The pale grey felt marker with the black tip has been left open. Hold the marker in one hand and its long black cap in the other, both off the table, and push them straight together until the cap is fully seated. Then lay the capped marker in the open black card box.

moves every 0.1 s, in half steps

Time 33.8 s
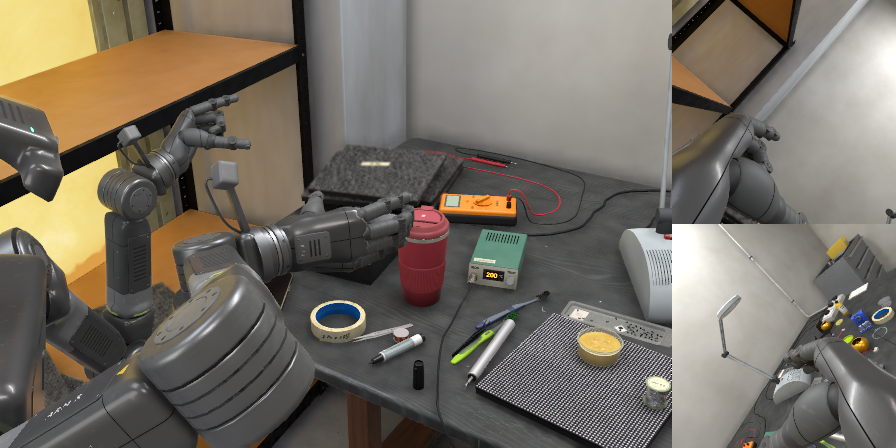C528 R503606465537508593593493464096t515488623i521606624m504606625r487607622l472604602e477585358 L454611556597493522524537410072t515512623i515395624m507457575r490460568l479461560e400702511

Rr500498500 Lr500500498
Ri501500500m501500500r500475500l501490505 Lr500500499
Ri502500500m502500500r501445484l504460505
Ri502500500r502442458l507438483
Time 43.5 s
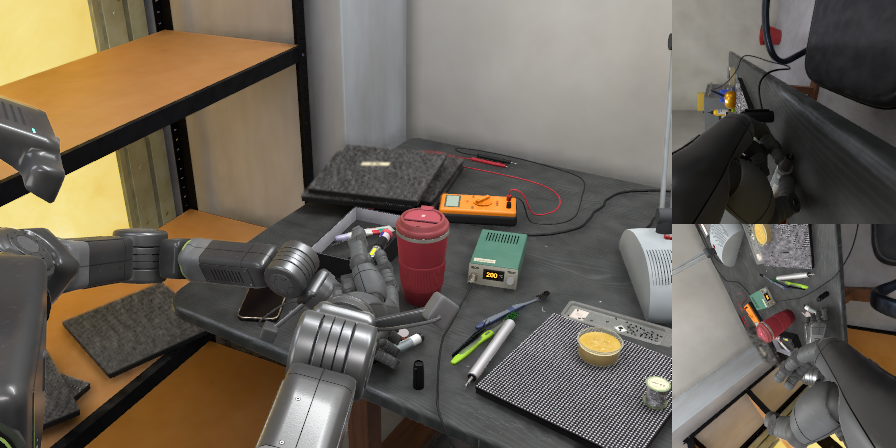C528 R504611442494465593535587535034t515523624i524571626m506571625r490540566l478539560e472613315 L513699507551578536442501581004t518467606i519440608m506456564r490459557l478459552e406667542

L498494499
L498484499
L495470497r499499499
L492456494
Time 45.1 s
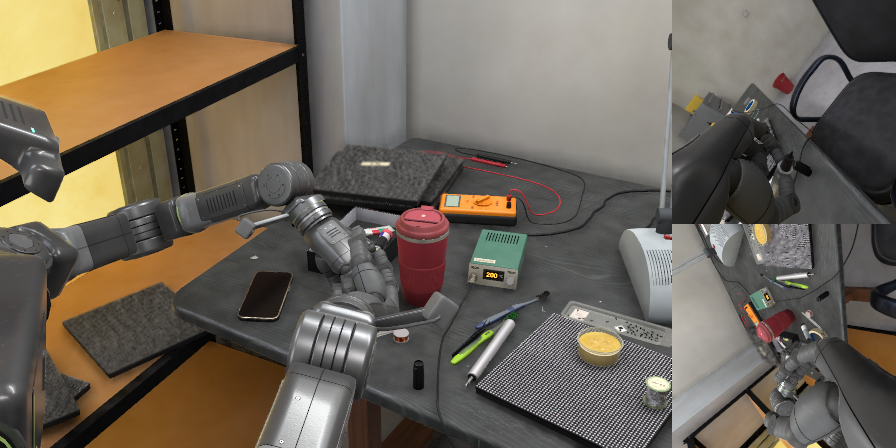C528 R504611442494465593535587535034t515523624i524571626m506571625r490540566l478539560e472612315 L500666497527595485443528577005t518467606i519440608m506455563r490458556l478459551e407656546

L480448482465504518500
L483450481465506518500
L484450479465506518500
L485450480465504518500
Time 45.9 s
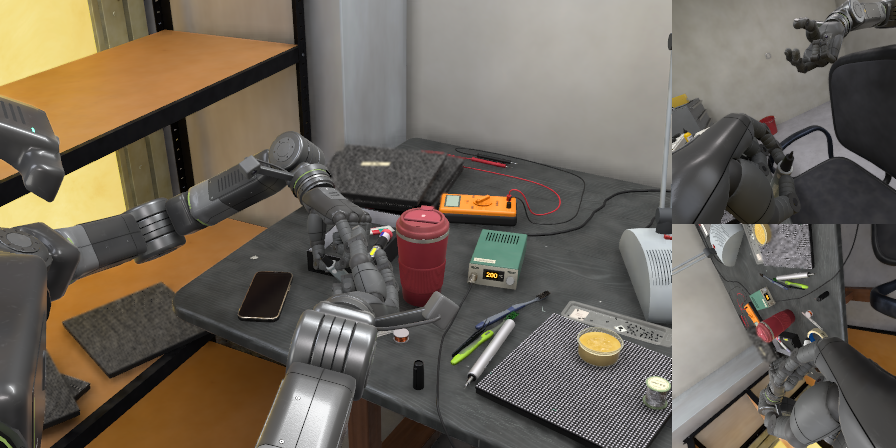C528 R504611442494465593535587535034t515523624i524571626m506571625r490540566l478539560e472612315 L493645487501580440437547562005t518467606i519440608m506455563r490458556l478459551e413656544

L492448476465504517500
L495448473465504518500
L498448472466504519500
L500448473465504518500
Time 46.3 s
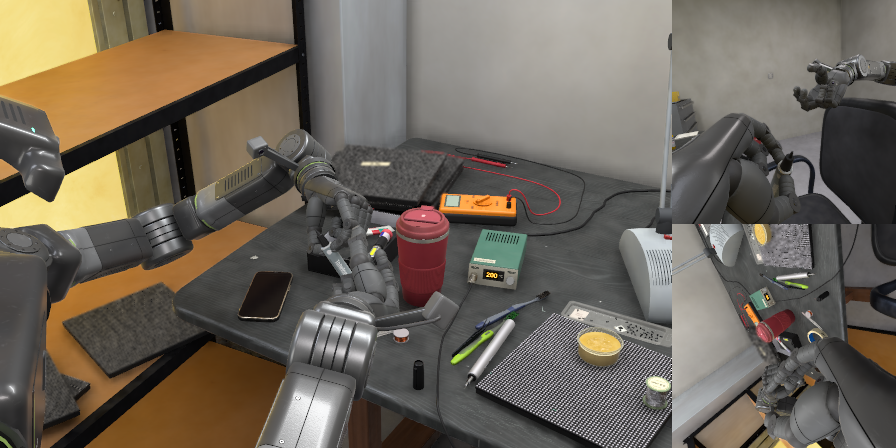C528 R504611442494465593535587535034t515523624i524571626m506571625r490540566l478539560e472612315 L492635481490563423432553551005t518467606i519440608m506455563r490458556l478459551e416658542

L501446474465504517500
L502448472465504517500
L504448473465504517500e519508487
L507448472465504518500
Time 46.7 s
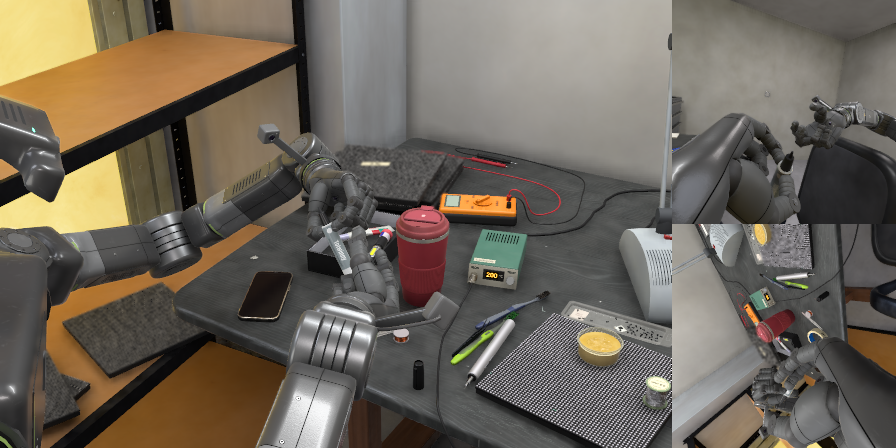C528 R504611442494465593535587535034t515523624i524571626m506571625r490540566l478539560e472612315 L492623476482540410427555540005t518467606i519440608m506455563r490458556l478459551e420660539

L509448473465504518500
L509448473465504518500
L510450474465504517500
L513448473465504517500e531524464
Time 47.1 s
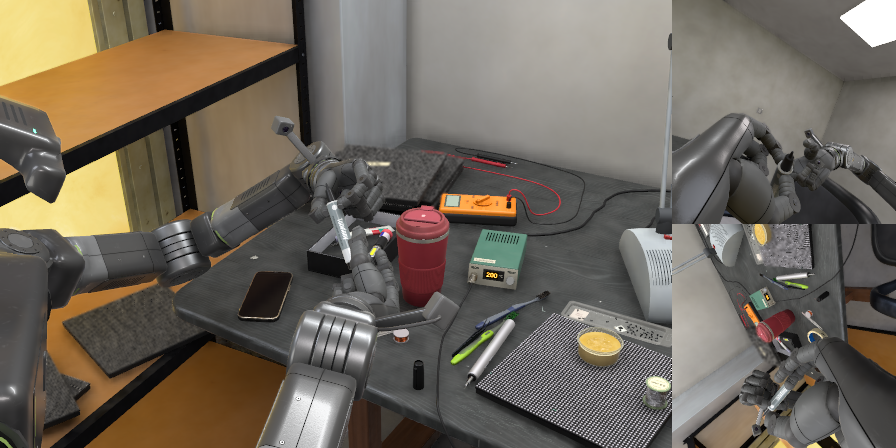C528 R504611442494465593535587535034t515523624i524571626m506571625r490540566l478539560e472613315 L495612470475514404421554529005t518467606i519440608m506455563r490458556l478459551e425663535

L515448474465504518500e534530457
L515450474466504519500e534532452
L514454476467504518500e532528457
L512458479471504515500
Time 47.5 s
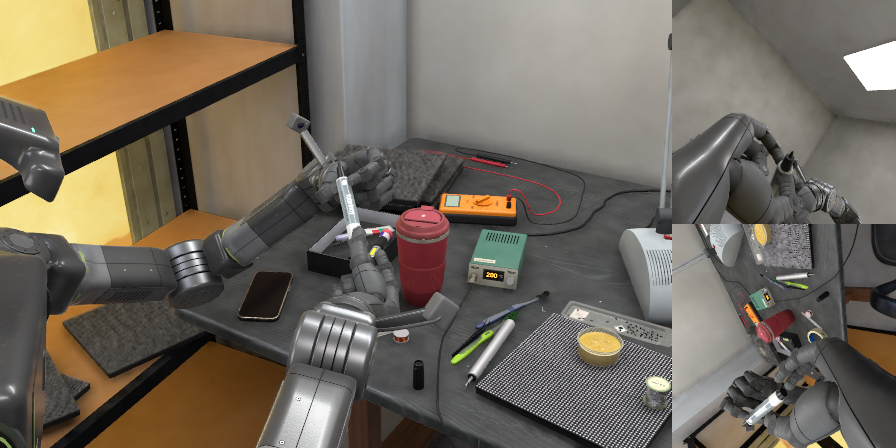C528 R504611442494465593535587535034t515523624i524571626m506571625r490540566l478539560e472612315 L498601465472488405415549519005t518467606i519440608m506455563r490458556l478459551e431669526

L510466485477502511500
L505476489486500506500
L501488494494500504500t500493497i502511494r500499500
hold
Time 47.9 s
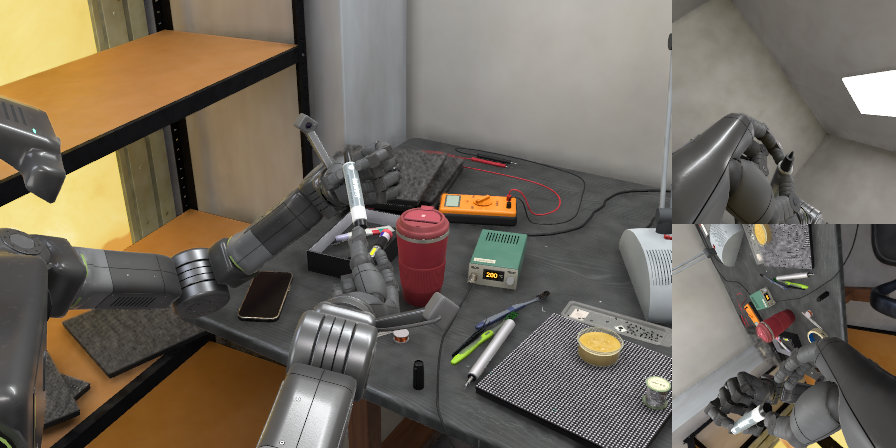C528 R504611442494465593535587535034t515523624i524571626m506571625r490540566l478539560e472612315 L500596463472476407412546514005t518467606i519440608m506455563r490457556l478459551e434670523

hold
L499502497
L500504491
L503510479502502501500
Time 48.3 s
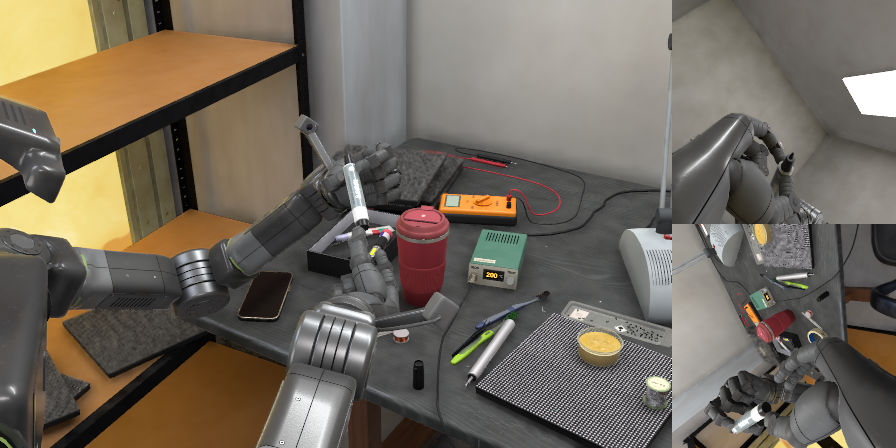C528 R504611442494465593535587535034t515523624i524571626m506571625r490540566l478539560e472613315 L500597462472476407412546515005t518467606i520441608m506455563r490457556l478459551e434671522

L506516469
L507524457501502503500
L506528450
L505530447500502500500
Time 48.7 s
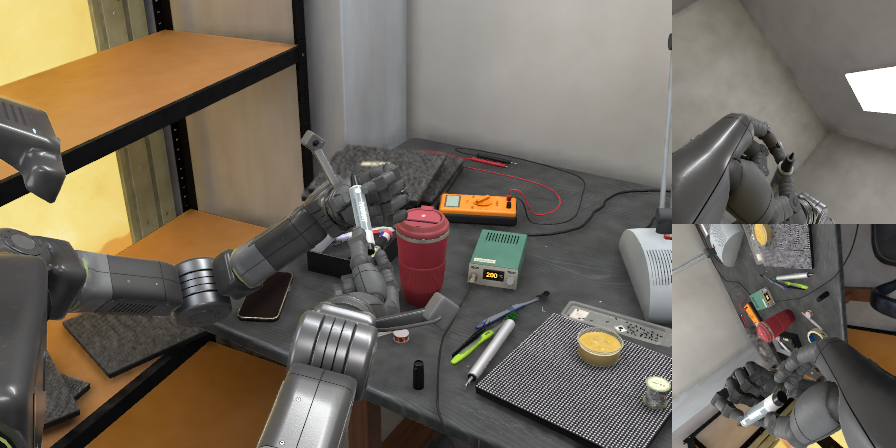C528 R504611442494465593535587535034t515523624i524571626m506571625r490540566l478539560e472613315 L502602454471476407412544516005t518467606i520441608m506455563r490457556l478459551e435673519

Rt500503500i500497500m500497500 L505528452
Rt500505500i500494500m500495500 L505526458
Rt500505500i500494500m500495500 L504520464
Rt500504500i500494500m500495500 L501512474
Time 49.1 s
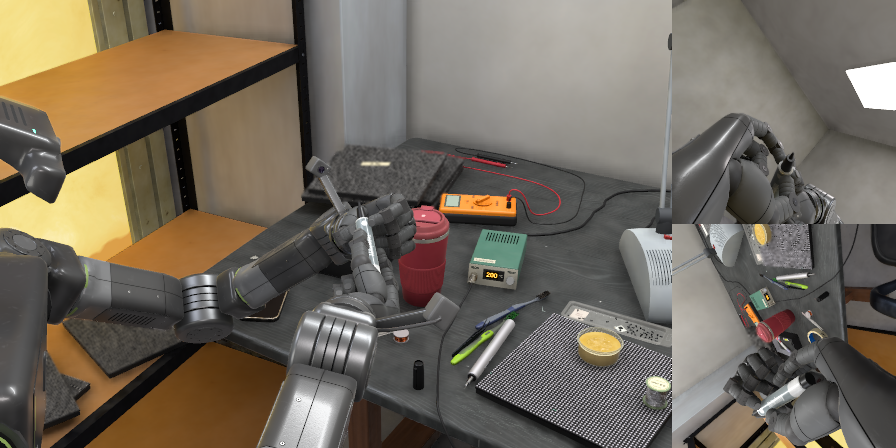C528 R504611442494465593535587535024t515527624i524566626m506567625r490540566l478539560e472612315 L503607445470476408412545517005t518467606i520441608m506455563r490457556l478459551e437677513

Rt500504500i500494500m500495500 L501508485
Rt500504500i500494500m500495500
Rt500499500i500494500m500495500 L496500498
Ri500494500m500495500
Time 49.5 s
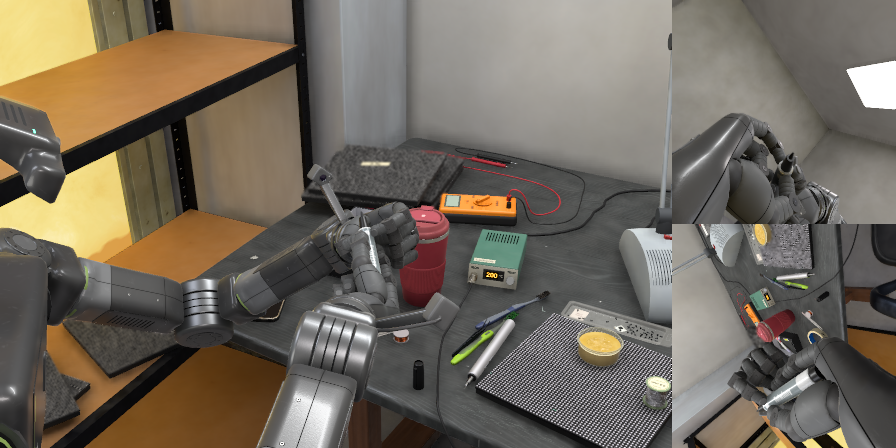C528 R504611442494465593535587535015t515530624i524559626m506560625r490540566l478539560e472613315 L504608443471476408412545516005t518467606i520441608m506455563r490457556l478459551e437678512

Ri500493500m500495500
Ri500498499m500494500
Rm500494500
Rt500502500i499497499m500499500
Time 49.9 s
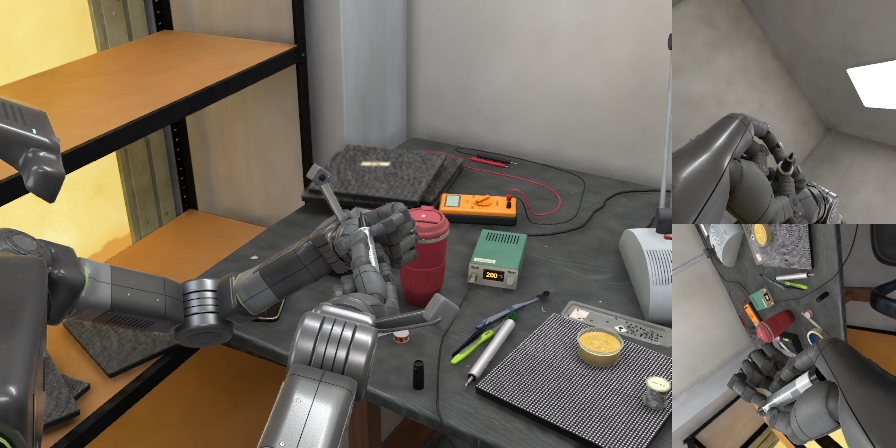C528 R504611442494465593535587535012t515528624i524556626m507554626r490540566l478539560e472613315 L503608443471476407412545516005t518467606i520441608m506455563r490457556l478459551e437678512

Rt500508498i499493498m500499498r500500499l500500499
Rt501513497i498490498m499496497r500500497l501500497
Ri498491497m499495497
Rt502512497i498491497m499495497r500500497l501501497
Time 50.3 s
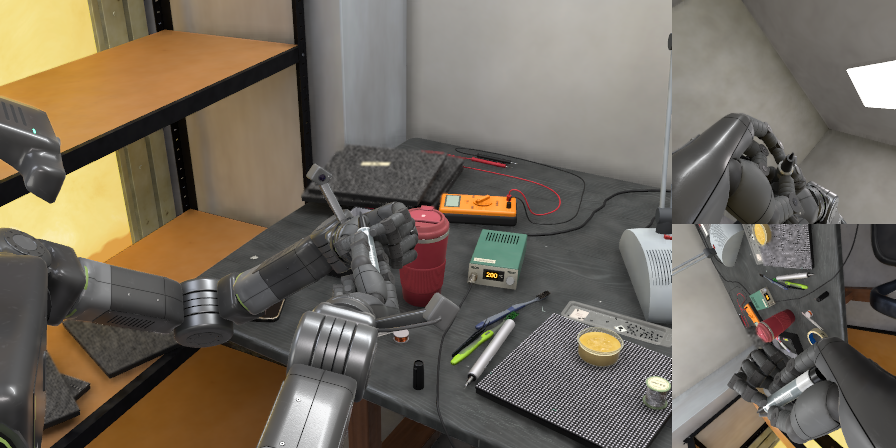C528 R504611442494465593535587535009t515530624i524554626m506554625r490540564l479539557e472613315 L503608443471476407412545516005t518467606i520441608m506455563r490457556l478459551e437678512

R496496503m500495498r500500497l501501497 L496498503
Rr500500497 Lt502492497
Rr500500497l500500498
hold
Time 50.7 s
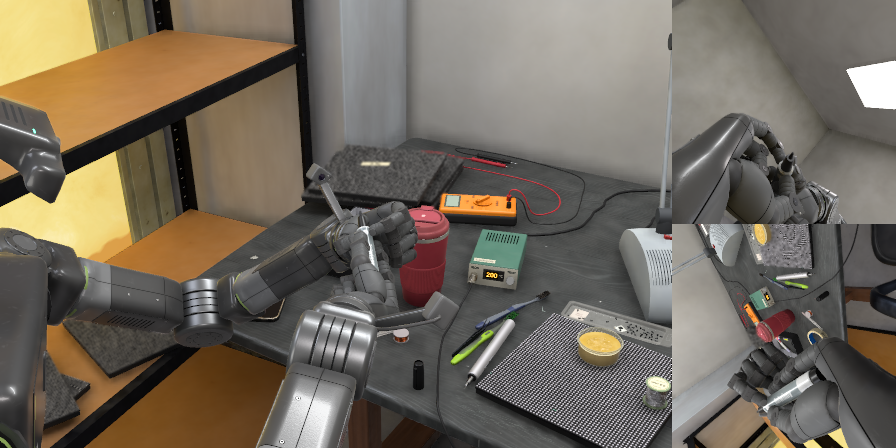C528 R504611442494465593535587535009t515530624i525554626m506553625r491540560l479540554e472612315 L503608443471476407412545516005t518467607i520441608m506455563r490457556l478459551e437678512

R497498501r500500497l500500498
hold
Lt500496498i500506497
Ri497491497r499501499l500501499 Lt499500500i500501500
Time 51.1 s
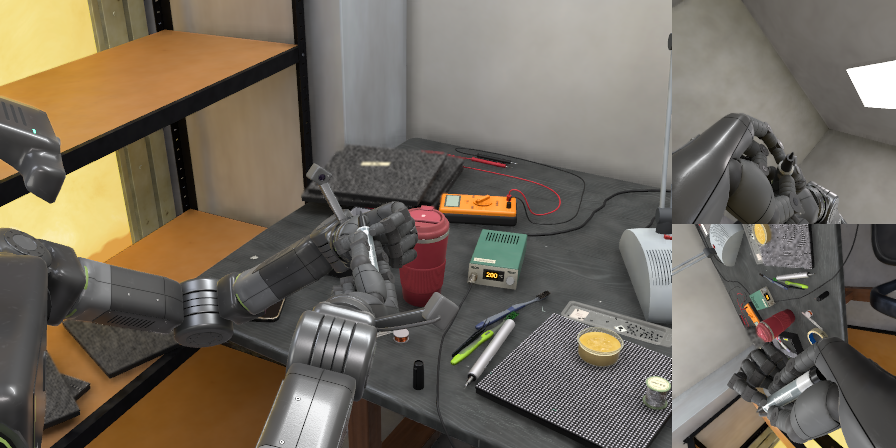C528 R504611442494465593535587535009t515530624i525554626m506553625r491540558l479540552e472612315 L503608443471476407412545516005t518467607i520441608m506455563r490457556l478459551e437678512

Lt500501500i500499500
Lt500502500i500498500
Rm500496498r500502499l500501499 Lt500503500i500498499
Lt500503501i500497500
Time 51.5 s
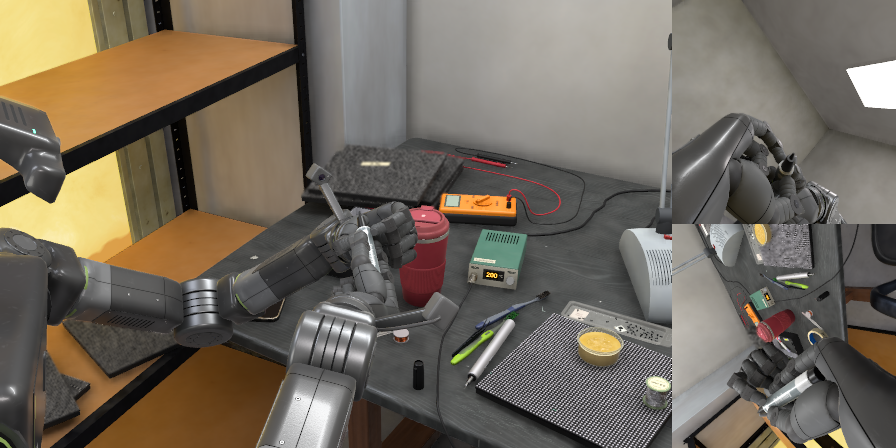C528 R504611442494465593535587535009t515530624i524554626m506553625r490541557l478541551e472612315 L503608443471476407412545517008t518470607i520438608m506455563r490457556l478459551e437678512

Lt499509501i499491500m500501504r500502503l500501502
Lt499509500i498490500m500502507r500503504l501502505
Lt499505499m500502507r500502507
Li498497499m500500506
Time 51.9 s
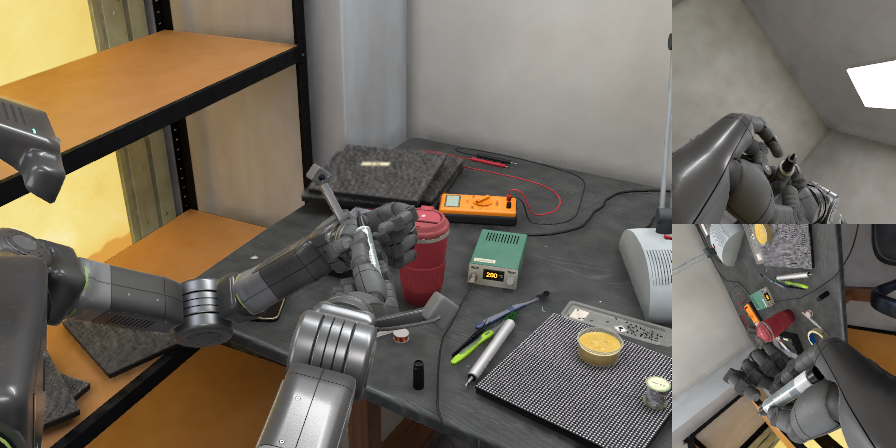C528 R504611442494465593535587535009t515530624i524554626m507553625r490542556l478542551e472612315 L503608443471476407412545516021t517479607i518428608m506457569r490460561l479461555e437678512

Lm500499504r500500504l500500502
Lm500499503l500500502
Lr500500502
Ll500500502
L498498504
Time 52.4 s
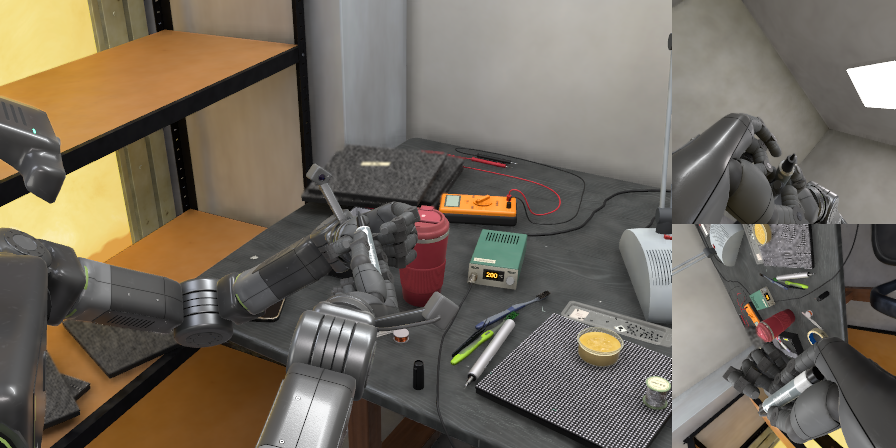C528 R504611442494465593535587535009t515530624i524554626m507553625r490542556l478542551e472612315 L503608443471476407412545516022t517478607i517428607m506456574r490460566l478461558e437678512

L498496513
L500494527e496490513
L502492541
L506494547503500499500
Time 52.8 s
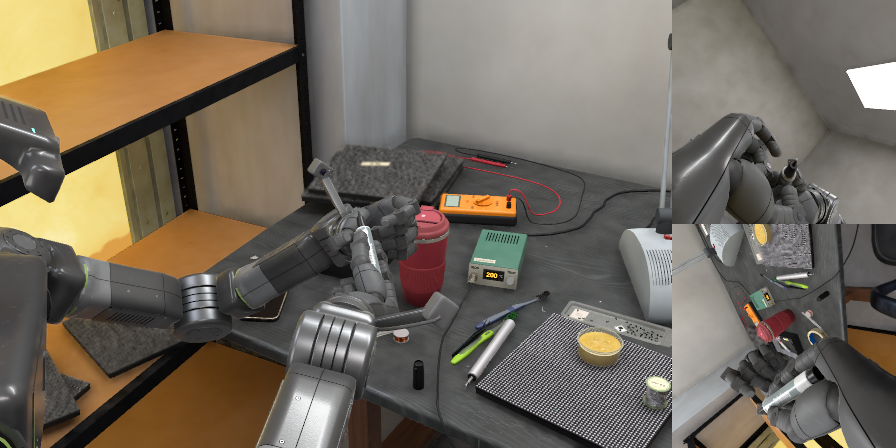C528 R504611442494465593535587535009t515530624i524554626m507553625r490542556l478542551e472612315 L504608448471476407412545516022t517478607i517428607m506456574r490460566l478461559e436676515

L509504546508498497500
L518518533516496494500
L525534512523496493500
L530548492529496490500
